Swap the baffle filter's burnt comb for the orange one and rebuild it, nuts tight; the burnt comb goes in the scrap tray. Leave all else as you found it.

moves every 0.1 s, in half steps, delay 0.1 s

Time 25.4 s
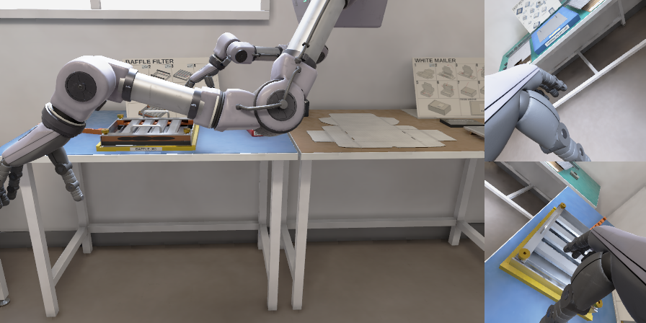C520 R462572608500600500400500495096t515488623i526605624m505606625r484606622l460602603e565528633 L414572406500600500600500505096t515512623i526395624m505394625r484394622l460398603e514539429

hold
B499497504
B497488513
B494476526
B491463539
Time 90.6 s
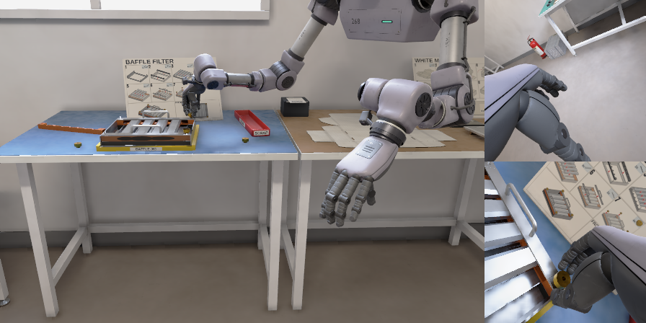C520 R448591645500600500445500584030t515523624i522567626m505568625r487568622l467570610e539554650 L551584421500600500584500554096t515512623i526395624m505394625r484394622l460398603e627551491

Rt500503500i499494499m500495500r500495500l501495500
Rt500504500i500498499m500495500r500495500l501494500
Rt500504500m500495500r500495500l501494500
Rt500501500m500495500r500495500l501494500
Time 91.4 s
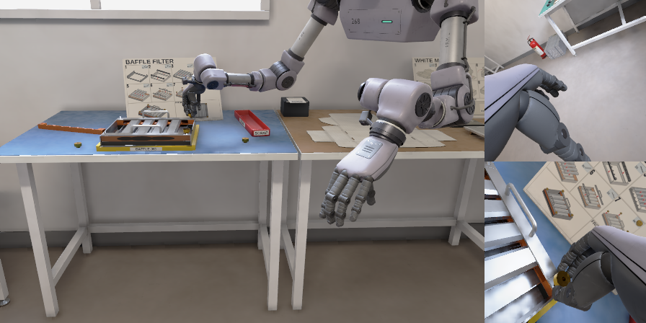C520 R448591645500600500445500584020t515528624i522563625m505562625r488557622l469559610e539554650 L551584421500600500584500554096t515512623i526395624m505394625r484394622l460398603e627551491

R500500500500496500500t502515496i499490497r500499500l500499500
R502500501500478500500t502515496m500493498l500498500
R500500503500454500500i499490497r500499500
R500500503500432500500m500494498
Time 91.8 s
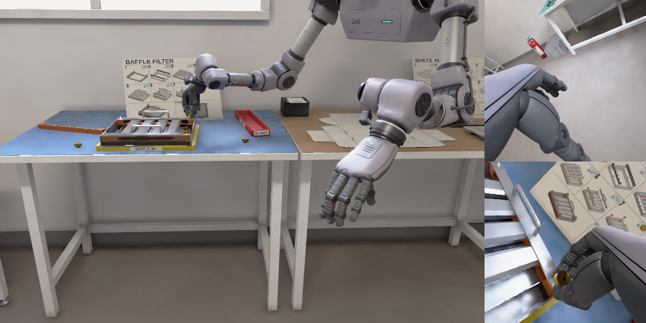C520 R448591645500600500437500577018t515529624i522562625m505562625r488557622l470558610e540554652 L551584421500600500584500554096t515512623i526395624m505394625r484394622l460398603e627551491

R500500500500416500500
R500500500500408500500
R500500500498404499500
R500500500498406499500
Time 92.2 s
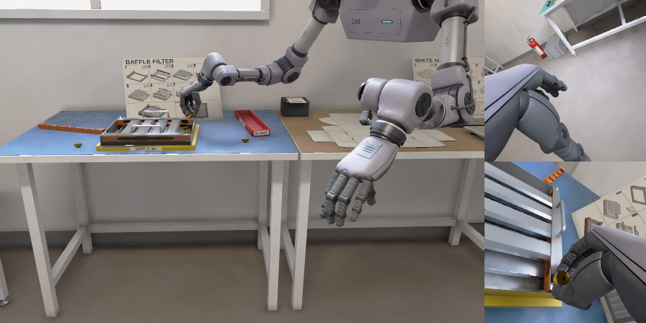C520 R448591645500600501404500528018t516529624i522562625m505561625r488556622l470557610e546550669 L552584421500600500584500554096t515512623i526395624m505394625r484394622l460398603e627551491

R500500503497406500500
R502500501497406500500
R500500503498406499500
R500500503498410499500
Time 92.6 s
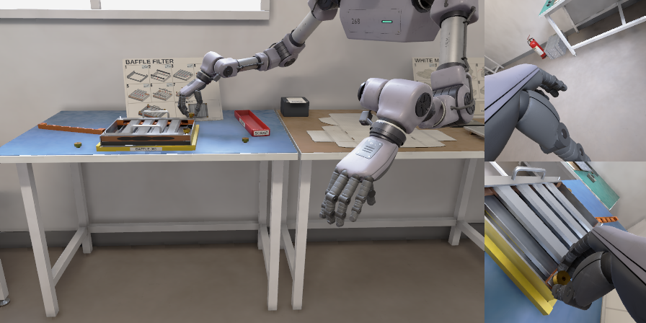C520 R448591645500600501408500460018t516529624i522562625m505561625r488556622l470557610e545536688 L551584421500600500584500554096t515512623i526395624m505394625r484394622l460398603e627551491

R500500503498410499500
R499500504498410499500
R498500503498408499500
R499500502500406500500
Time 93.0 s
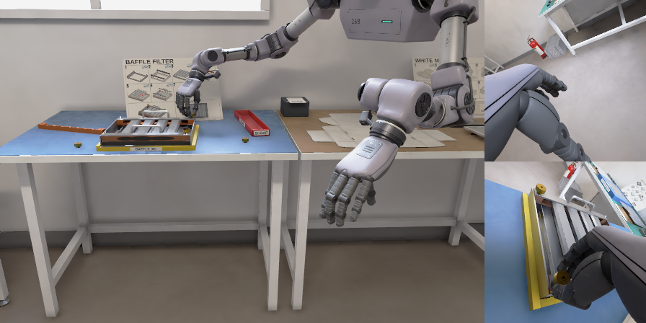C520 R448591645500600501451501413018t516529624i522562625m505561625r488556622l470557610e536528689 L552584421500600500584500555096t515512623i526395624m505394625r484394622l460398603e627551491

R500498500500410500500
R500498500498440499500
R498500499498474499500t499514496i499489497
R500500500
